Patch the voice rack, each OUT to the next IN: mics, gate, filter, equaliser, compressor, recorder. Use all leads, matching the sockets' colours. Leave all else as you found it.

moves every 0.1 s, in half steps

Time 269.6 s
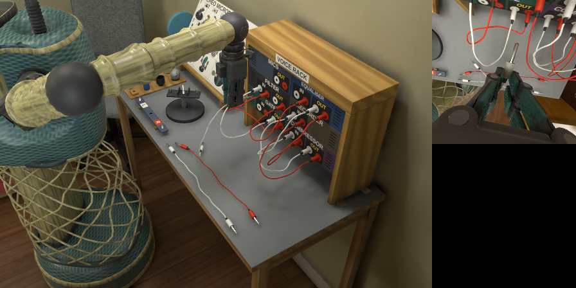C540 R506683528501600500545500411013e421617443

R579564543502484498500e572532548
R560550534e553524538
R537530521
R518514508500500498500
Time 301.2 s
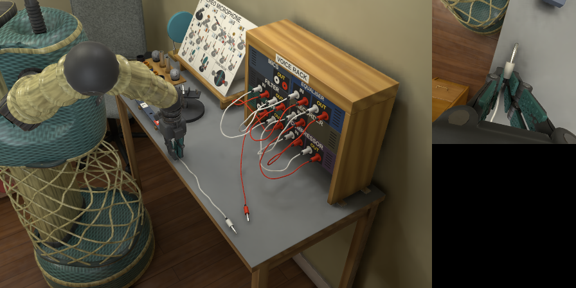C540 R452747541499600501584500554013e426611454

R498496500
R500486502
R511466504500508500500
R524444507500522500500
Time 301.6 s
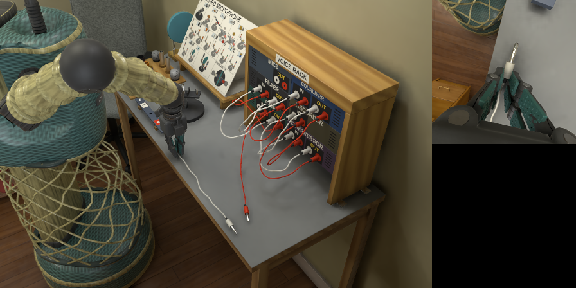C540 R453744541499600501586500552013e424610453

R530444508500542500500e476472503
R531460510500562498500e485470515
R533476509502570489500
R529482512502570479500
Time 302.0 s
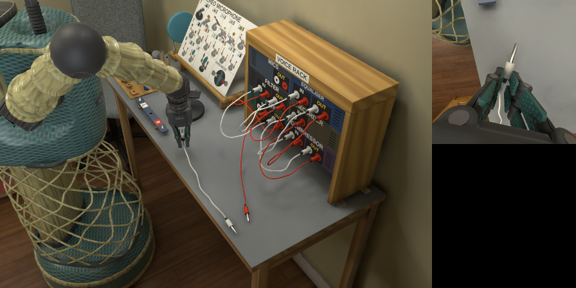C540 R460735543503600502599497513013e420602457

R525484513498564472500e483424585
R521490514493558469500e490422608
R524494515491556467500e498430625
R524494517489554468500e507440640
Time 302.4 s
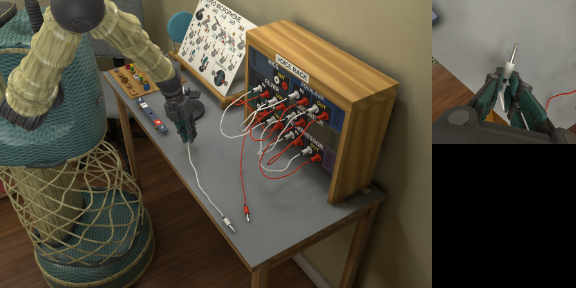C540 R466733546527596490589472465013e417586479

R525492519485556468500e516458642
R527492521479558470500e531482637
R531494522475560470500e536498644
R540496524469558470500e556524637
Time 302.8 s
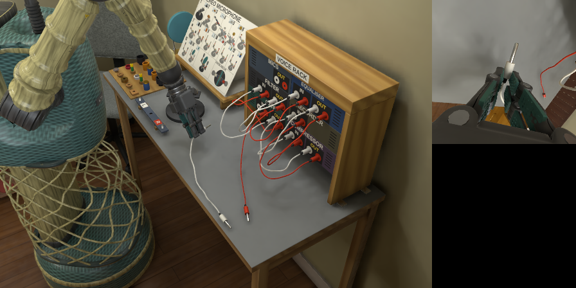C540 R472731551537585462558447439013e423581509

R551496528462552467500e575556615
R565498527461534471500e571562604
R580498522464514477500e555556588
R582494520476502485500e538542555
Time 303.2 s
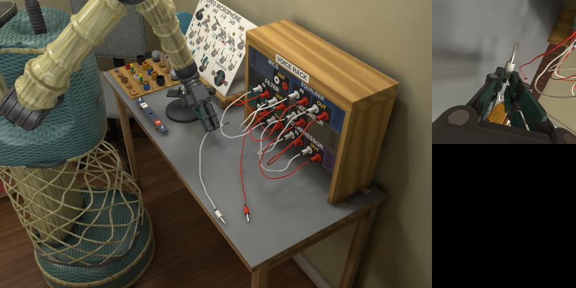C540 R487730556541563434533423446013e436593531

R577494514e525528521
R571492509e515516503
R567488506e511512496
R557480506e505506493
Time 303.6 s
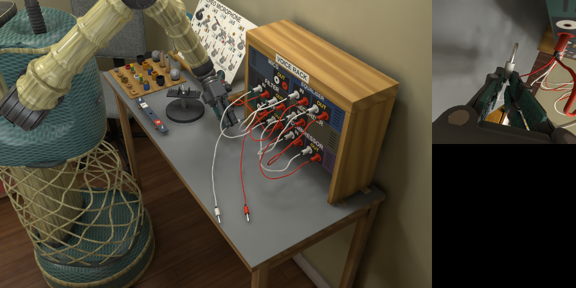C540 R502728559542561433532421448013e441597534

R546472505e500498490
R531464500e493490487
R518460496
R507462494
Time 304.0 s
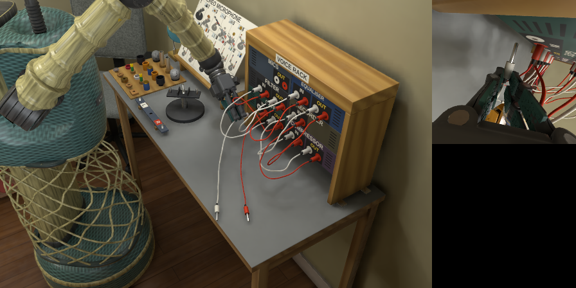C540 R508720559542562434532421447013e439595532

R503464493
R501474494
R497486495
hold
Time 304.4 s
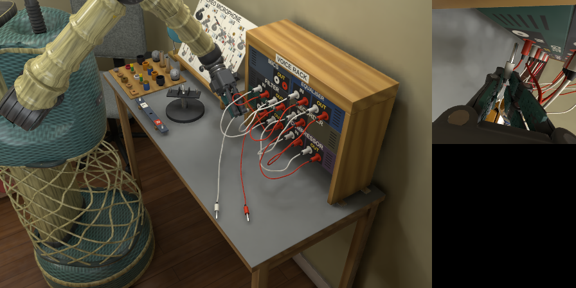C540 R508716557542562434532421448013e436592530

hold
R500498500
hold
hold
hold
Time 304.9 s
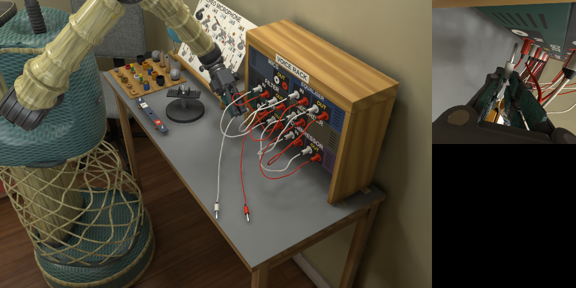C540 R508715557542562433532421448013e436592530

R505500503500502500500
R508500507e508508498
R508500507500502500500
R509500504
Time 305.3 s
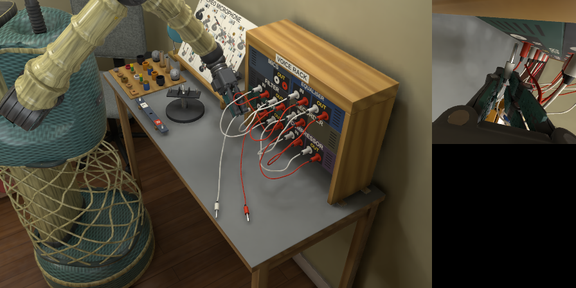C540 R509715558541562433532421447013e437593530

R513504503
R515506505
R515504505
R512500508
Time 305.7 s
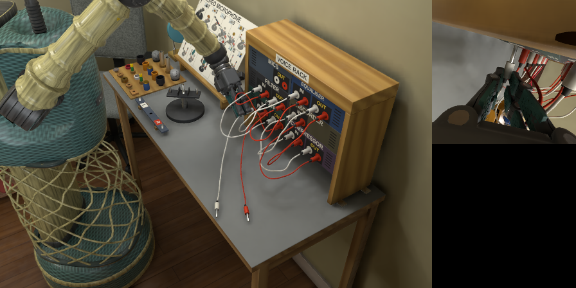C540 R512716559541562433531421447013e438594531

hold
hold
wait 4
R498498502
hold
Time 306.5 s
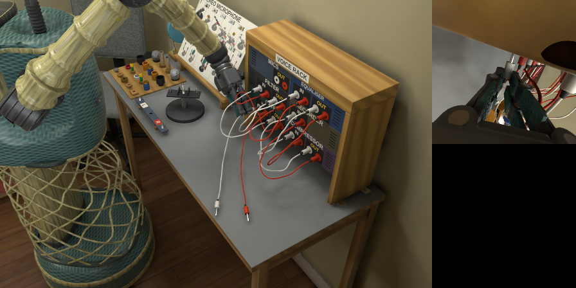C540 R513716560541562433531421447013e439595532

hold
R505500503505490493500
R511502504507480486500
R511500504510474481500e486484474
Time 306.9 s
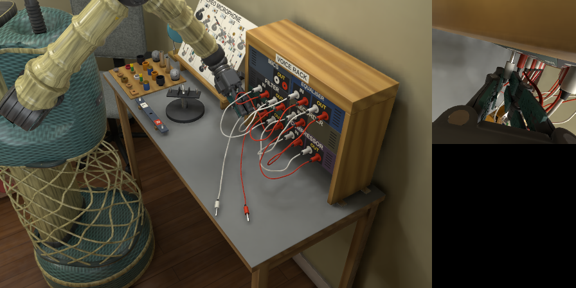C540 R514717560550561438531421447013e438594531

R514500507512472481500
R519500510509478486500
R522500516506486491500
R527498521503492495500
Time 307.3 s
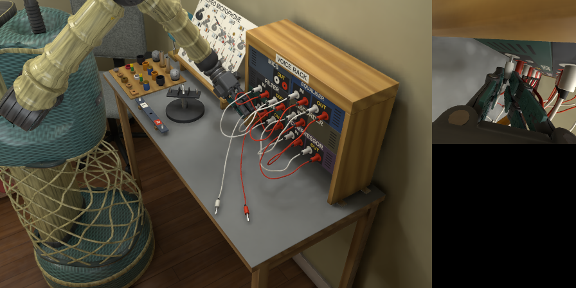C540 R516717560561559447531421447014e436592527

R525498519
R524498517
R522498516
R517498515
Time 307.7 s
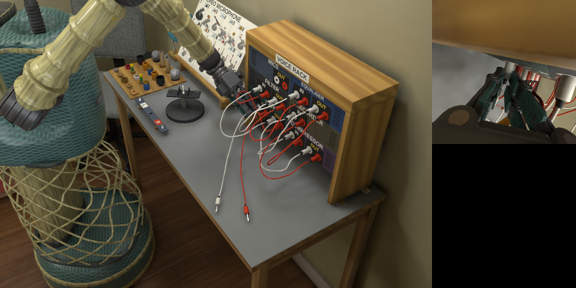C540 R518717562561559448531421447013e437593528

hold
R508498509
R503498505
R501498504
